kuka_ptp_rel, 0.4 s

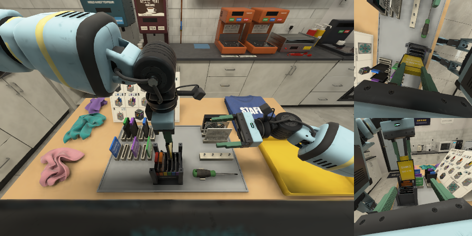R joints 53 65 -54 117 -35 44 -90, 380 -140 245, 2 99 -17, 98 1 17, 88. L joints 127 21 -100 116 -73 77 2, 348 25 283, 7 -6 -100, -100 0 -7, 39. Torso joints 501. Base. Head 0 46. Camera 116 0 587, 69 0 -72, 0 -100 0

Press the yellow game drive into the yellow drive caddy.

L: PTP_REL {A1 -0.47, A2 0.04, A3 -0.68, A4 -0.65, A5 2.86, A6 2.97, A7 -1.11}
L: GRIP(30.1)
